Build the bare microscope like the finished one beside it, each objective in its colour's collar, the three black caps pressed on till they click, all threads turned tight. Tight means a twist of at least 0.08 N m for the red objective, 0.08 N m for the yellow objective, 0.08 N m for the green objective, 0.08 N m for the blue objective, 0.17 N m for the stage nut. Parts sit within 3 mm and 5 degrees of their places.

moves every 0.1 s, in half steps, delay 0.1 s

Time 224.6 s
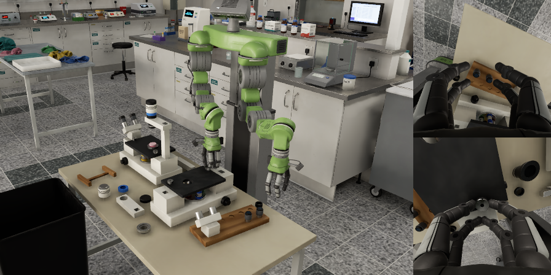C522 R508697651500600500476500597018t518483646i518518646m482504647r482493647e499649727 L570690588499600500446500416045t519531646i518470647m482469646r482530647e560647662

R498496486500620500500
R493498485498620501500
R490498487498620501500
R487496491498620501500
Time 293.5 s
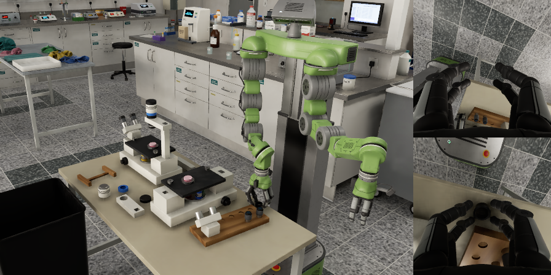C522 R561733631500600500581500441030t518477646i518523647m482523647r482477646e559679707 L636690545499600500446500416045t519531646i518470647m482469646r482530647e625647619

Rt500504501i500494500m500495500r500505500
Rt500504500m500495500
Rt500506500i500494500m500495500r500505500
Rt500506500i500494500m500495500r500505500
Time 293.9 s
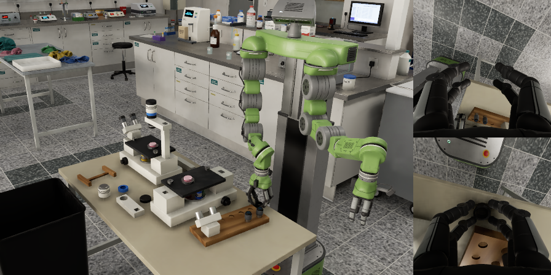C522 R561733631500600500581500441021t518481647i518518647m482519647r482481646e559679708 L636690545499600500446500416045t519531646i518470647m482469646r482530647e625647619

Rt500505500i500494500m500494500r500505500
Rt500506500i500494500m500494500r500505500
Rt500506500i500499500m500494500r500500499
Rt500502499i500496499m500497499r500503499
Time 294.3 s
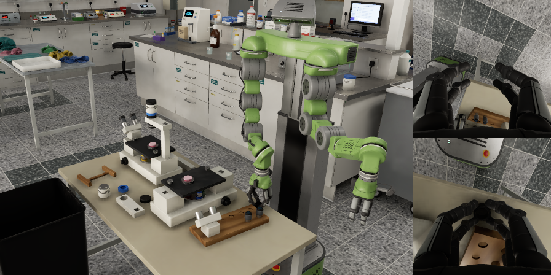C522 R561733631500600500581500441010t518487647i518514647m482514647r482485647e559679708 L636690545499600500446500416045t519531646i518470647m482469646r482530647e625647619

Rt500504497i500491496m500492496r500509497
Rt500507496i500485494m500487494r500514495
Rt500509496i500486494m500487494r500513495
hold
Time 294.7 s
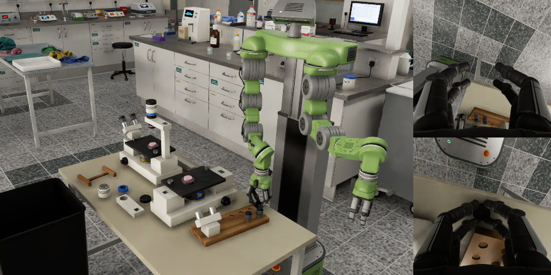C522 R561733631500600500581500441005t519488646i518510646m482510646r482488646e559679708 L636690545500600500446500416045t519531646i518470647m482469646r482530647e625647619

Rm500491496
Rm500490496
hold
hold
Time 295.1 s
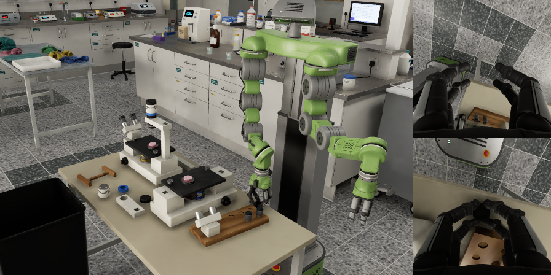C522 R561733631500600500581500441005t519488646i518510646m482509645r482489646e559679708 L636690545499600500446500416045t519531646i518470647m482469646r482530647e625647619

R499484503
R501470502
R499454494500498500500
R498442486500496500500
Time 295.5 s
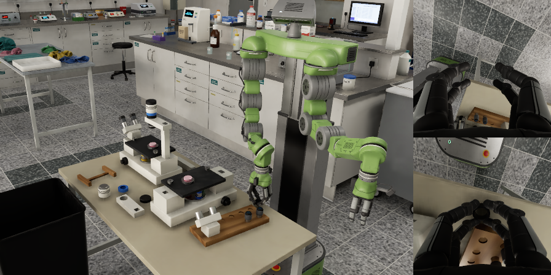C522 R561729631500600500581500441005t519488646i518510646m482508645r482489646e559679707 L636690545499600500446500416045t519531646i518470647m482469646r482530647e625647619

R493430461500492500500
R490428439502490499500
R486436421501490497500
R484450411501490497500
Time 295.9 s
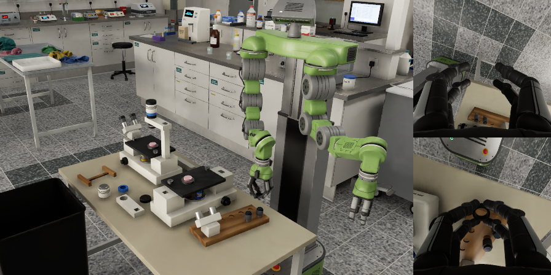C522 R560717623500600500584500445005t519488646i518510646m482508645r482489646e559672698 L636690545500600500446500416045t519531646i518470647m482469646r482530647e625647619

R481468403499490498500
R480480406498490501500
R482488422498494501500
R486490440497496499500
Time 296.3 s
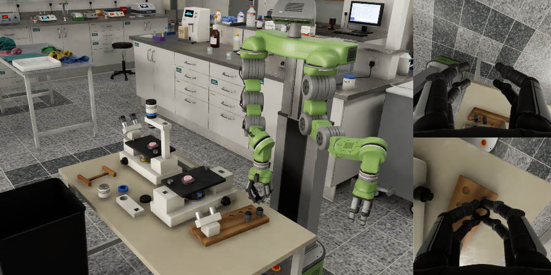C522 R556710601501600502588500452005t519489646i518510646m482508645r482489646e557660679 L636690545500600500446500416045t519531646i518470647m482469646r482530647e625647619

R492496468
hold
R502500504
hold
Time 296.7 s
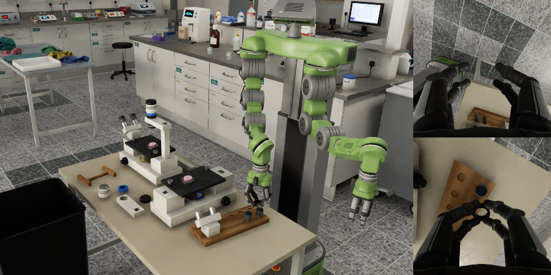C522 R554709595502600501588499453005t519488646i518510646m482508645r482489646e556653672 L636690545499600500446500416045t519531646i518470647m482469646r482530647e625647619

R502500505
R507508516502500499500
R514516527504500498500
R517520534506500499500
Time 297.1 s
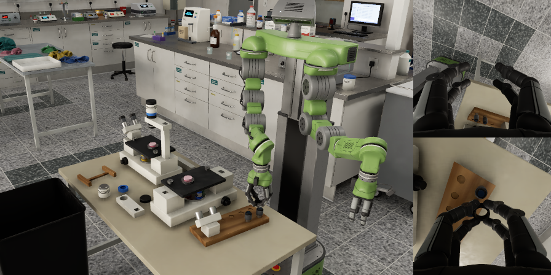C522 R555710597502600502588499453005t519488646i518510646m482508645r482489646e556654673 L636690545499600500446500416045t519531646i518470647m482469646r482530647e625647619

R517520534
R511520524502500499500
R504520509
R499516503
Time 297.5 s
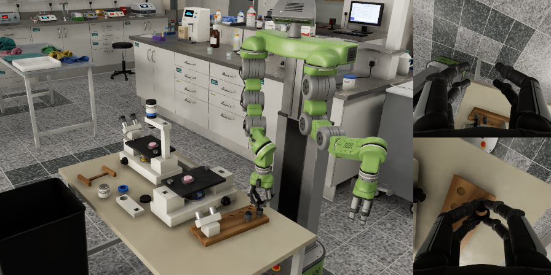C522 R558715602503600504588499453005t519489646i518510646m482508645r482489646e558658677 L636690545499600500446500416045t519531646i518470647m482469646r482530647e625647619

R499512503
R499510503
R501510502
R501508502
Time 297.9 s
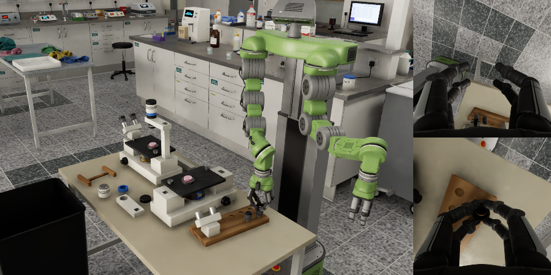C522 R558718602503600504588499453005t520489646i518510646m482508645r482489646e558659677 L636690545500600500446500416045t519531646i518470647m482469646r482530647e625647619

R499506503
hold
R500500504
R502500504
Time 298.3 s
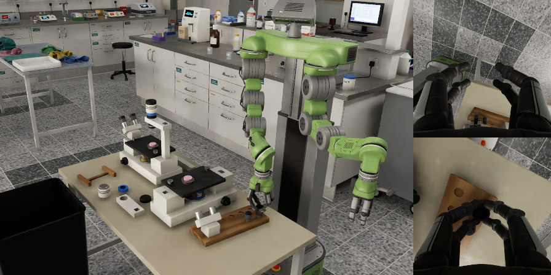C522 R558719602503600504588499453005t520489646i518510646m482508645r482489646e557659677 L636690545499600500446500416045t519531646i518470647m482469646r482530647e625647619

hold
Rt499506498i500491496m500493497r500509497
Rt500502499i500497499m500498499r500503499
Rt500499500i500501500m500501500r500499500
Rt500499500i500501500m500501500r500499500
Rt500498500i500501500m500501500r500499500
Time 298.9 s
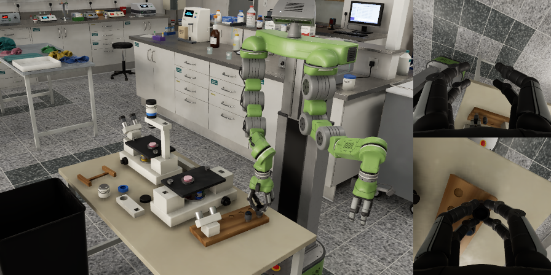C522 R558719602503600504588499453007t520488646i518511646m482510645r482487646e558660677 L636690545499600500446500416045t519531646i518470647m482469646r482530647e625647619

Rt500497500i500502500m500502500r500498500
Rt499495500i500507500m500507500r500495500
Rt499494500i500508500m500509501r500494500
R499500503t499495500i500508500m500510501r500494500
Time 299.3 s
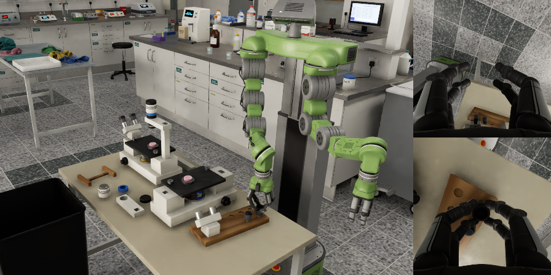C522 R558719602503600504588499453014t520484646i518514646m482512645r482485646e558660677 L636690545499600500446500416045t519531646i518470647m482469646r482530647e625647619

Rt499499500i500503500m500504501r500498500
R499494503i500500501
R500478504495500502500i500499500
R501464506492500506500i500499500m500499500
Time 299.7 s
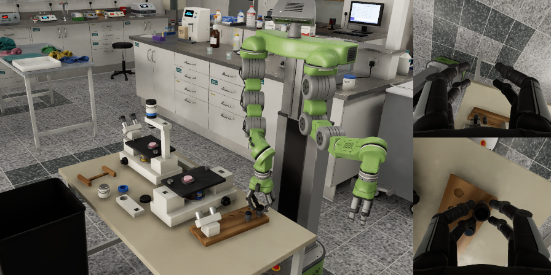C522 R558719602503600504588499453024t519480646i518520646m482520646r482480646e557660677 L636690545499600500446500416045t519531646i518470647m482469646r482530647e625647619

R501470506494500505500i500499500
hold
hold
Rt500502500i500497500m500498500r500501500
